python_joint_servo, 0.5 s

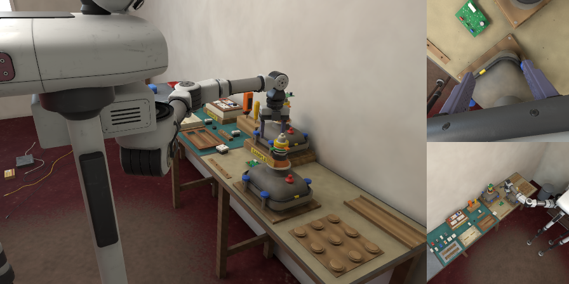R joints -58 95 89 65 85 93 107, 820 271 971, 0 -2 -100, 91 -42 0, 70. Torso joints 662. Base. Camera 92 -627 1470, 41 80 -43, 89 -45 2
arm.servo_j([-1.014, 1.654, 1.548, 1.141, 1.488, 1.628, 1.872])
arm.gripper.move(0.070)
torso.move(0.662)
base.move(0.000, 0.000, 0.000)

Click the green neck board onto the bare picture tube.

arm.servo_j([-1.041, 1.523, 1.634, 0.970, 1.565, 1.487, 1.650])
